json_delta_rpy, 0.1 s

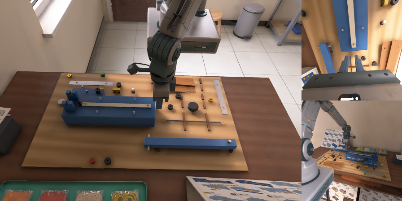R 551 -84 112, 0 0 -100, -100 2 0, 19. Base. Camera 978 -125 646, -63 2 -77, 0 100 3

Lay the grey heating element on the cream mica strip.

{"arm": {"position": {"x": 2.2, "y": 24.5, "z": -7.7}}}
